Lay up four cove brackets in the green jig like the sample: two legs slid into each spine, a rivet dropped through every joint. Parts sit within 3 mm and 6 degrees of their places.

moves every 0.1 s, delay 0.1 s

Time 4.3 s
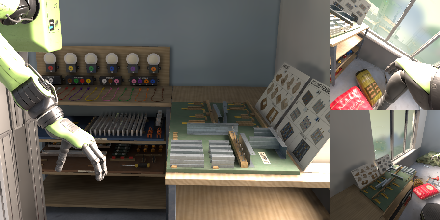C516 R443607456500600500597500477096t515488623i521606624m504606625r487607622e375500461

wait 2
Ri501500500r500489501
Ri502500500m501500500r500458494
Ri502500500m502500500r502437467
Rm502500500r503450448
Rr502478458
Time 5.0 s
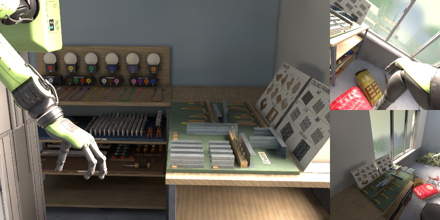C516 R443607456500600500597500477096t515488623i523605624m505606625r488562613e375500461

Rr501496480
Rr500499493
Rt500501500i500498501m500499500r500501494
R497502498501499500500t500509501i500488501m500491500r500501496
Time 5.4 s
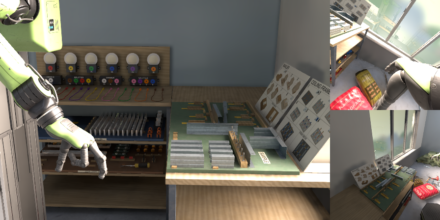C516 R443607456500600500597500477096t515488623i523606624m506606625r490539570e375500461

R492505494502498500500t500511501i500486501m500488500
R485508489504496499500t500514501i501489500m500488500
R478511485505494498500t500512500i501490500m500488500
R472513484506493498500t500513500i500489500m500488500
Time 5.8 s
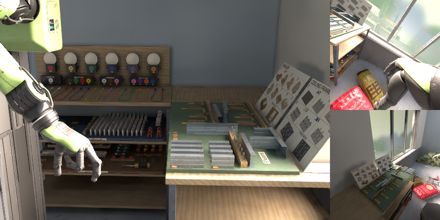C516 R440609454500600504598500480079t515499624i523591626m506595625r490540566e371503461

R469513486506492497500t500513500i500489500m500488500
R468513488506492496500t500512500i500489500m500488500
R466512490505493495500t500510500i500493500m500488500
R463512492505493495500t500503500i500494500m500495500
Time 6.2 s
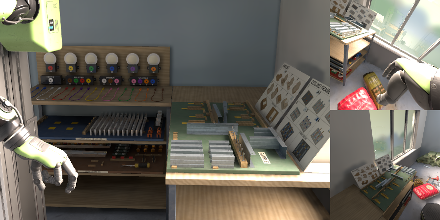C516 R427615448504599513600497492049t515515624i524578626m506580625r490540566e359513462

R461511495505493494500t500502500i500496500m500496500
R460511498505494493500t500499500i500499500m500499500
R459510501504494492500t500509499i499495499m500494499r500500499
R458509504504494491500t500503500i500499500m500499500r500500499
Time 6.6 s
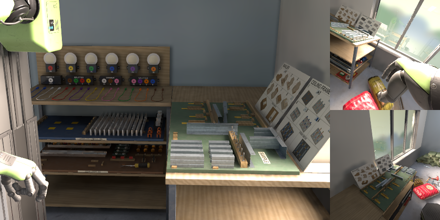C516 R411620446512597521599487501038t515519624i524572626m506572625r490540566e348522466

R457508507504494490500t500508499i500495499m500496499
R456507510503495489500t500498500i500502500m500502500r500500501
R456507513503496489500i500502500r500500501
R462505514502496491500
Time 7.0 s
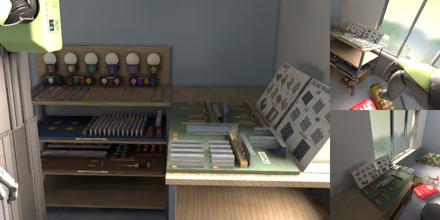C516 R393623449525593527596472508028t515526624i524569625m506569625r490540566e338532473

R471503513501497493500
R482501508501499495500
hold
R500499501
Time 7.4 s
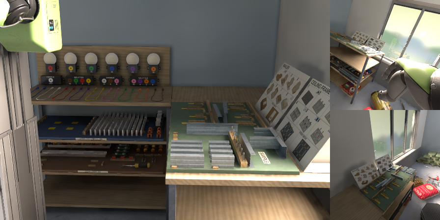C516 R380625454535589530591460511034t515522624i524571625m506571625r490540566e332538478

hold
hold
B500500503
B500500510
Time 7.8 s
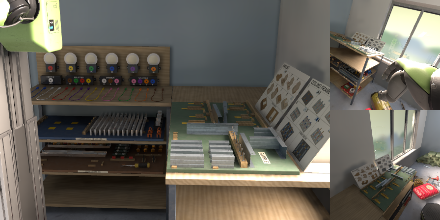C516 R380625454535589530591460511034t515522624i524571625m506571625r490540566e332538478

B500500521
B500500532
R502500501 B500500542
B500500550
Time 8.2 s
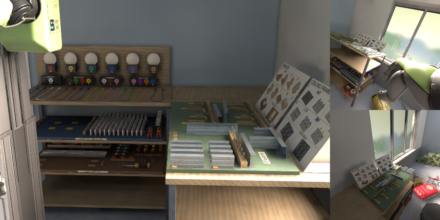C516 R385625455534589532590460515034t515522624i524571625m506571625r490540566e338538477

R501499501499500500500 B500500557
B500500564
B500500570
R501500501 B500500575
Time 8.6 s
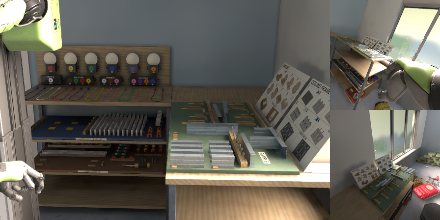C516 R410625461528589537586460531034t515522624i524571625m506571625r490540566e358538474

B500500578
B500500580
B500500581
B500500580
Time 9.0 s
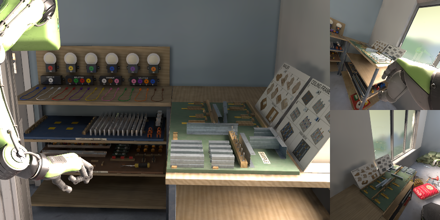C516 R439625475518589542577460551034t515522624i524571625m506572625r490540566e385538475

B500500577
B500500573
B500500568
B500500563
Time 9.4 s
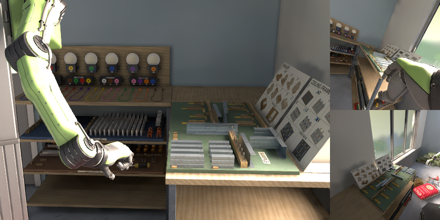C516 R462625493509589545565460565034t515522624i524571625m506572625r490540566e412538483

B500500555
B500500547
R499500499 B500500537
B500500528
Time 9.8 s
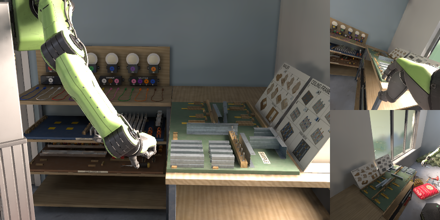C516 R479625514500589546550460577034t515522624i524571625m506572625r490540566e430538492

B500500518
B500500508
R499500499 B505500505
B515500510
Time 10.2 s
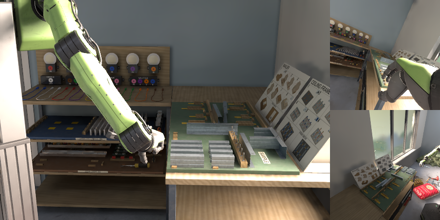C516 R484625520497589546546460580034t515522624i524571625m506572625r490540566e435538496

B527500519
R504501504 B537501528
B546502535
B554502540
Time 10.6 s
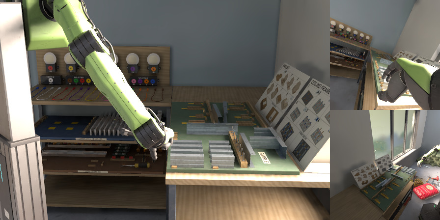C516 R494625532496589546542460582034t515522624i524571625m506572625r490540566e448538507

R500499502 B560502543
B564503546
B566503549
R501500502 B566503548
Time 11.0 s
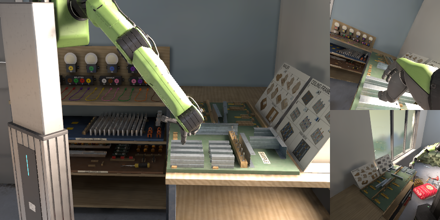C516 R520625568489589545531460586034t515522624i524571625m506572625r490540566e477538536

B564503546
B560503543
B554502539
B545502533
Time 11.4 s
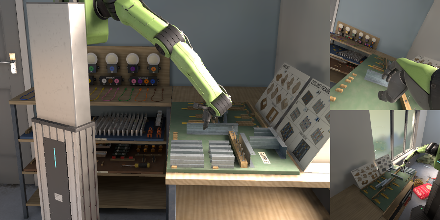C516 R542625610483589542518461590034t515522624i524571625m506572625r490540566e504538571

B536501526
B526501518
R498500496 B516501510
hold
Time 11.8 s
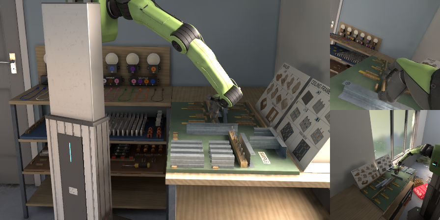C516 R552625634480589541511461591034t515522624i524571625m506572625r490540566e517538594

hold
hold
hold
hold
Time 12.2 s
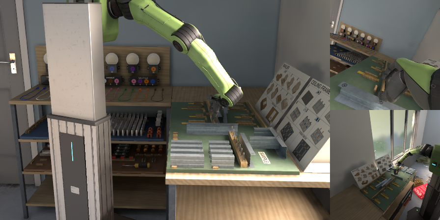C516 R552625637479589541510460591034t515522624i524571625m506572625r490540566e518538596

B500500500
hold
hold
hold
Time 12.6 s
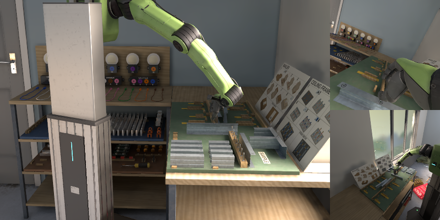C516 R553625637479589541510460591034t515522624i524571625m506572625r490540566e518538596

hold
hold
hold
R498504491500500497500
